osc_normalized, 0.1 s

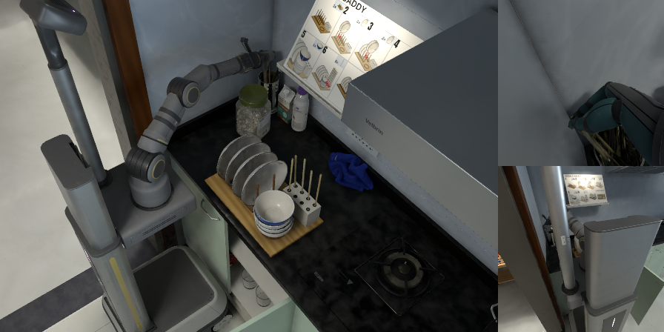R 742 267 1054, 41 76 -50, 86 -50 -6, 0, tips 12 31 106, 14 44 106, 5 37 59. Base. Camera -284 -1025 2323, 38 51 -77, 81 -59 0

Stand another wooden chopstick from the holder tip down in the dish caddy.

[-0.001, -0.004, 0.006, 0.011, -0.003, 0.005, 1.00, 0.000, 0.000, 0.000, 0.000, 0.000, 0.000, 0.000, 0.000, 0.000, 0.000, 0.000, 0.000]
